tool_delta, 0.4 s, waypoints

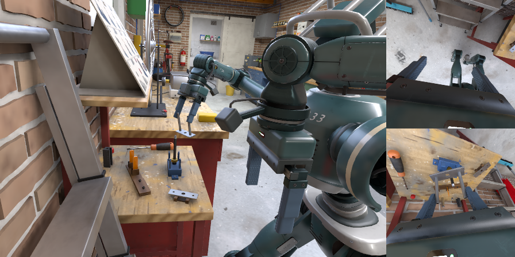R -20 243 849, -30 91 -30, 62 -6 -79, 70. L 129 217 329, 0 100 0, -13 0 99, 110. Base. Camera 444, 2 32 95, 100 -6 0

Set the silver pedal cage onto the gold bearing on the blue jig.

R463513500530483543494 L500500500 B500500500
